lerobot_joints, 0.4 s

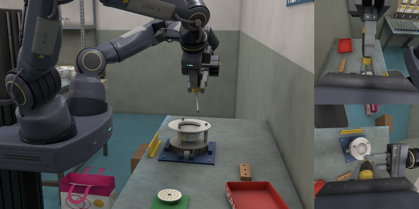R joints 22 31 45 92 -8 60 -154, 477 -63 253, 0 58 -82, 8 81 58, 29. L joints 28 56 65 92 -20 49 -63, 481 -37 225, -8 -81 -58, -100 9 0, 26. Torso joints 505. Base. Camera 543 -1013 415, -17 95 -24, 98 18 0
{"right_j1.pos": 22.0, "right_j2.pos": 31.1, "right_j3.pos": 45.1, "right_j4.pos": 92.1, "right_j5.pos": -8.2, "right_j6.pos": 60.0, "right_j7.pos": -153.9, "right_grip.pos": 26, "left_j1.pos": 28.3, "left_j2.pos": 56.2, "left_j3.pos": 65.4, "left_j4.pos": 92.4, "left_j5.pos": -20.0, "left_j6.pos": 48.9, "left_j7.pos": -63.4, "left_grip.pos": 24, "t1.pos": 504.9, "forward.pos": 0.0, "left.pos": 0.0, "turn_left.pos": 0.0}

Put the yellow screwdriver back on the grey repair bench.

{"right_j1.pos": 22.0, "right_j2.pos": 31.2, "right_j3.pos": 45.1, "right_j4.pos": 92.1, "right_j5.pos": -8.3, "right_j6.pos": 59.8, "right_j7.pos": -154.0, "right_grip.pos": 51, "left_j1.pos": 28.3, "left_j2.pos": 56.2, "left_j3.pos": 65.6, "left_j4.pos": 92.5, "left_j5.pos": -20.0, "left_j6.pos": 49.1, "left_j7.pos": -63.7, "left_grip.pos": 0, "t1.pos": 504.9, "forward.pos": 0.0, "left.pos": 0.0, "turn_left.pos": 0.0}
